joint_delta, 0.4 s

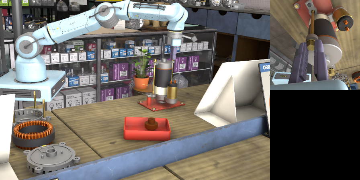R joints -3 63 -34 34 -4 107 111, 756 -67 228, 0 0 -100, 35 -94 0, 12. Torso joints 582. Base. Camera 615 -1600 527, -2 96 -29, 100 3 3

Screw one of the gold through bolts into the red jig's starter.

R480497439524551500785488
